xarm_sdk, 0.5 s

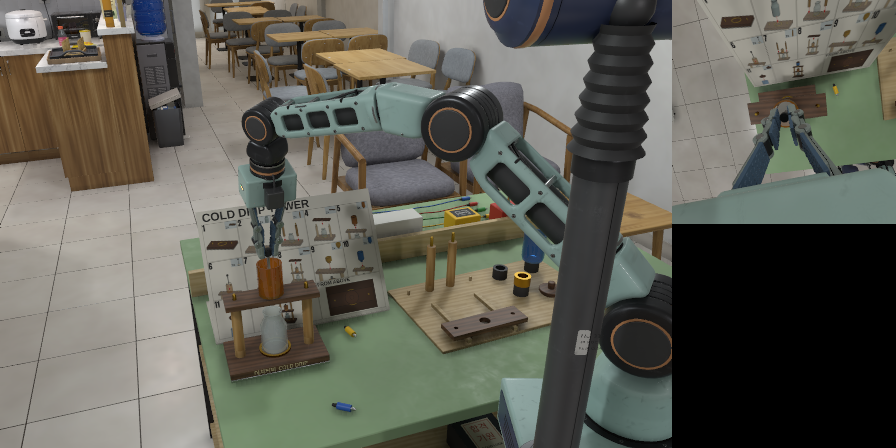R 404 572 270, 23 11 -97, 45 -89 0, 15. Base. Camera -659 359 805, 91 6 -41, 6 -100 -2
arm.set_servo_cartesian([403.9, 572.2, 269.7, 179.8, -14.6, 26.6])
arm.set_gripper_position(91)
base.move(0.0, 0.0, 0.0)

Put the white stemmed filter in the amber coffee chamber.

arm.set_servo_cartesian([403.8, 572.1, 256.5, 179.8, -14.5, 26.6])
arm.set_gripper_position(46)
base.move(-0.1, -0.1, 0.0)
